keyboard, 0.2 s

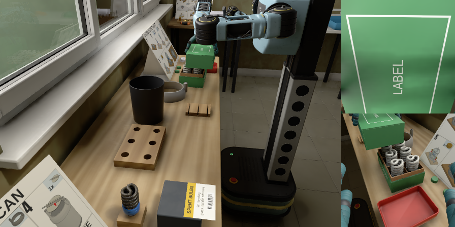R 279 374 1644, -53 30 -79, -83 0 56, 112, tips 19 -66 131, 19 66 131, -19 66 131, -19 -66 131. L 158 409 1328, 0 100 -2, 98 0 -21, 112, tips 18 76 125, 19 -76 125, -19 -76 125, -19 76 125. Base. Camera 1373, 0 51 86, 100 0 0

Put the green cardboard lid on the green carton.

L> a13 f6 w42
